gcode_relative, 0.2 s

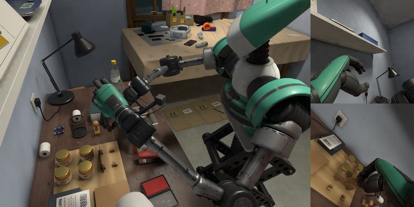R 602 17 228, 19 -11 -98, 93 33 15, 0, tips 15 40 124, 24 52 126, 6 54 125, -10 41 58, -21 40 53. L 581 77 448, 27 -89 -36, -61 13 -78, 31, tips 15 -24 124, 23 -70 125, 7 -70 125, -10 -40 66, -22 -39 59. Base. Camera 473 684 821, -7 -81 -58, -100 8 0

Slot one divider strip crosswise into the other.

T1 G91 G1 X0.3 Y-11.2 Z29.2 A7.7 B-1.4 C2.0 S0.0
T1 M100 (little) -0.1 0.2 -1.0
